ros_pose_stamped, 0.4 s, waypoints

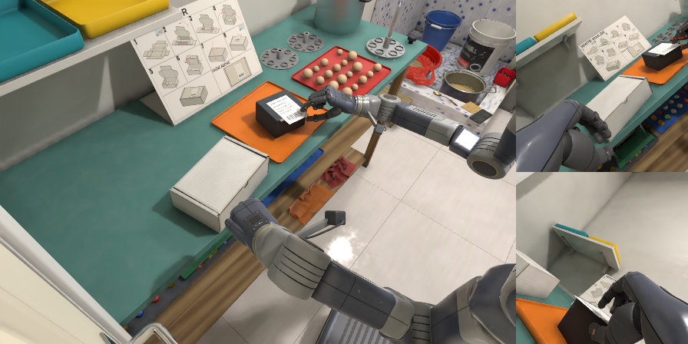R 564 -261 902, 72 45 -53, 45 28 85, 13, tips 15 27 124, 15 66 125, 6 44 75, -10 40 66, -22 39 60. L 471 177 953, 18 -23 -96, -89 37 -26, 9, tips 15 -35 124, 23 -59 126, 6 -59 125, -10 -41 66, -21 -39 60. Base. Camera 288 479 1544, 33 -56 -76, -85 -53 2
right_pose: {position: {x: 0.5643, y: -0.2614, z: 0.9023}, orientation: {x: 0.426, y: 0.764, z: 0.423, w: 0.235}}
right_gripper: {position: 0.0133}
right_thumb: {thumb_x: 0.0147, thumb_y: 0.0268, thumb_z: 0.1243}
right_index: {index_x: 0.0153, index_y: 0.0665, index_z: 0.1252}
right_middle: {middle_x: 0.0064, middle_y: 0.0438, middle_z: 0.0746}
right_ring: {ring_x: -0.0098, ring_y: 0.0403, ring_z: 0.0660}
right_little: {little_x: -0.0216, little_y: 0.0394, little_z: 0.0599}
left_pose: {position: {x: 0.4707, y: 0.1768, z: 0.9525}, orientation: {x: -0.541, y: 0.828, z: -0.149, w: 0.014}}
left_gripper: {position: 0.0088}
left_thumb: {thumb_x: 0.0153, thumb_y: -0.0348, thumb_z: 0.1245}
left_index: {index_x: 0.0235, index_y: -0.0586, index_z: 0.1256}
left_middle: {middle_x: 0.0061, middle_y: -0.0587, middle_z: 0.1255}
left_ring: {ring_x: -0.0100, ring_y: -0.0406, ring_z: 0.0661}
left_little: {little_x: -0.0212, little_y: -0.0393, little_z: 0.0598}
base: {forward: 0.0000, left: 0.0000, turn_left: 0.000}

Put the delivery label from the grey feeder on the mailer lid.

right_pose: {position: {x: 0.5699, y: -0.2581, z: 0.9035}, orientation: {x: 0.427, y: 0.764, z: 0.422, w: 0.237}}
right_gripper: {position: 0.0078}
right_thumb: {thumb_x: 0.0148, thumb_y: 0.0313, thumb_z: 0.1243}
right_index: {index_x: 0.0153, index_y: 0.0630, index_z: 0.1252}
right_middle: {middle_x: 0.0065, middle_y: 0.0439, middle_z: 0.0746}
right_ring: {ring_x: -0.0097, ring_y: 0.0402, ring_z: 0.0664}
right_little: {little_x: -0.0212, little_y: 0.0393, little_z: 0.0598}
left_pose: {position: {x: 0.4703, y: 0.1767, z: 0.9527}, orientation: {x: -0.541, y: 0.827, z: -0.149, w: 0.014}}
left_gripper: {position: 0.0084}
left_thumb: {thumb_x: 0.0155, thumb_y: -0.0348, thumb_z: 0.1245}
left_index: {index_x: 0.0234, index_y: -0.0584, index_z: 0.1251}
left_middle: {middle_x: 0.0061, middle_y: -0.0588, middle_z: 0.1251}
left_ring: {ring_x: -0.0100, ring_y: -0.0409, ring_z: 0.0662}
left_little: {little_x: -0.0206, little_y: -0.0386, little_z: 0.0592}
base: {forward: 0.0007, left: 0.0001, turn_left: 0.000}
